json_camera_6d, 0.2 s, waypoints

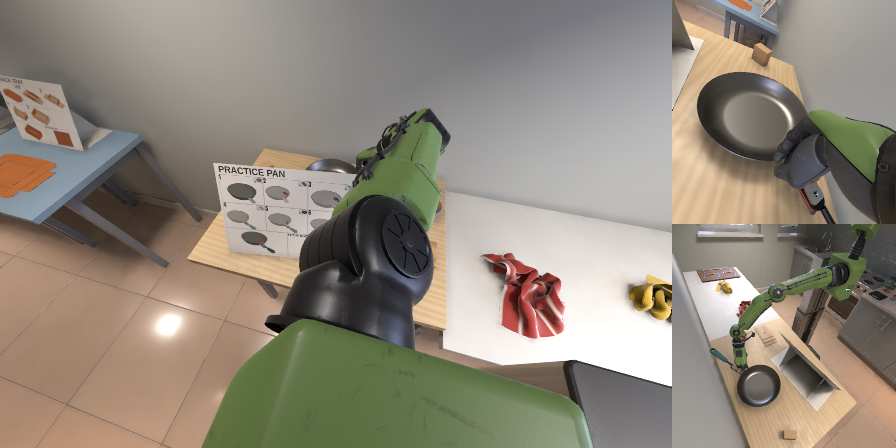R 113 -194 897, -1 66 75, -76 -49 42, 0, tips 16 39 123, 23 56 126, 6 53 124, -10 40 63. Base. Head -74 56. Camera 699, 0 -56 -83
{"arm": {"position": [0.113, -0.194, 0.897], "rotation": [-0.645, 0.571, -0.508, -0.764, -0.493, 0.416], "gripper": 0.000, "thumb": [0.016, 0.039, 0.123], "index": [0.023, 0.056, 0.126], "middle": [0.006, 0.053, 0.124], "ring": [-0.010, 0.040, 0.063]}, "base": [0.000, 0.000, 0.000], "head": [-1.300, 0.970]}

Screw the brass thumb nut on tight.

{"arm": {"position": [0.114, -0.194, 0.896], "rotation": [-0.645, 0.569, -0.511, -0.764, -0.491, 0.418], "gripper": 0.000, "thumb": [0.015, 0.036, 0.124], "index": [0.024, 0.057, 0.125], "middle": [0.006, 0.057, 0.125], "ring": [-0.010, 0.040, 0.066]}, "base": [0.000, 0.000, 0.000], "head": [-1.299, 0.970]}
